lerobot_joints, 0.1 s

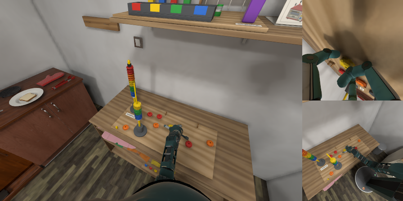R joints -6 13 70 -34 -23 -101, 618 73 12, 53 34 -78, -75 61 -24, 64, tips 0 -43 144, -19 -11 99, -48 28 153. Torso joints 713. Base. Head 23 45. Camera 105 32 831, 65 28 -70, 40 -92 0
{"j1.pos": -6.0, "j2.pos": 12.8, "j3.pos": 70.0, "j4.pos": -34.4, "j5.pos": -23.4, "j6.pos": -101.3, "grip.pos": 43, "thumb_x.pos": 0.0, "thumb_y.pos": -43.4, "thumb_z.pos": 144.0, "index_x.pos": -18.6, "index_y.pos": -10.8, "index_z.pos": 99.2, "middle_x.pos": -48.5, "middle_y.pos": 28.0, "middle_z.pos": 152.6, "t1.pos": 712.7, "forward.pos": 0.0, "left.pos": 0.0, "turn_left.pos": 0.0, "pan.pos": 23.4, "tilt.pos": 44.7}

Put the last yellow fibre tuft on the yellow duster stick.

{"j1.pos": -6.0, "j2.pos": 12.8, "j3.pos": 69.9, "j4.pos": -34.5, "j5.pos": -23.4, "j6.pos": -101.1, "grip.pos": 39, "thumb_x.pos": 0.0, "thumb_y.pos": -36.4, "thumb_z.pos": 143.0, "index_x.pos": -18.3, "index_y.pos": -11.1, "index_z.pos": 99.2, "middle_x.pos": -40.4, "middle_y.pos": 23.0, "middle_z.pos": 152.6, "t1.pos": 712.7, "forward.pos": 0.0, "left.pos": 0.0, "turn_left.pos": 0.0, "pan.pos": 23.4, "tilt.pos": 44.7}
